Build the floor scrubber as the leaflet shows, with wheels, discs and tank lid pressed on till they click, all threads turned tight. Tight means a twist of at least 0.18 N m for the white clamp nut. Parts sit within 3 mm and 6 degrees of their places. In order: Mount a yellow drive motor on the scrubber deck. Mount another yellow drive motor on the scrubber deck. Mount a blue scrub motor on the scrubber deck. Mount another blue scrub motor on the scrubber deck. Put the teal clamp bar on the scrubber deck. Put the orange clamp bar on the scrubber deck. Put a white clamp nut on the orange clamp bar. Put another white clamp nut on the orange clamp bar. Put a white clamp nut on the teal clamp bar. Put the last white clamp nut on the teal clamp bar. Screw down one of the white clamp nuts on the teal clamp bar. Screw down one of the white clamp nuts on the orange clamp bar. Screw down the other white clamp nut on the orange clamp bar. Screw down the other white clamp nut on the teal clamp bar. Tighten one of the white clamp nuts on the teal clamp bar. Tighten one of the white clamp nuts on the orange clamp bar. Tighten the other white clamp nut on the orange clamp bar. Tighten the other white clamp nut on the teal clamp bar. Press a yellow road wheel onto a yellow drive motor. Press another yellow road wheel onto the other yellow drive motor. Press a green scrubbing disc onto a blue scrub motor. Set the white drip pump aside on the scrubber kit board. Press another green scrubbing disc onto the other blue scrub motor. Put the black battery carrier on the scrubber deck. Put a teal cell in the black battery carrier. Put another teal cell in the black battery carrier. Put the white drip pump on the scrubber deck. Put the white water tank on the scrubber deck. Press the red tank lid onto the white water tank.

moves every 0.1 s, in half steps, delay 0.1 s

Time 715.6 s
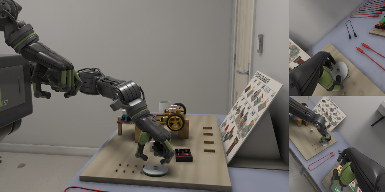C511 R449538433500600500599500517016t517525607i517569608m506544574r490540566l479539559e365526397 L506591467494599489410500543024t516481606i516426608m506457574r490460566l478461560e449544550

hold
hold
R500498504 L499498506
hold
hold
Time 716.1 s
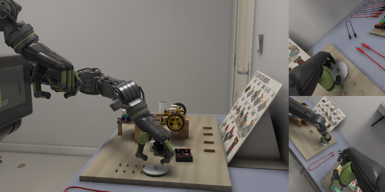C511 R449538433500600501599500517016t517525607i517569608m506544574r490540566l479539559e365526397 L507591467495599489410500543024t516481606i516426608m506457574r490460566l478461560e450544550

hold
L501504503t501496500i501505500
L505510503
L505514503i501505500
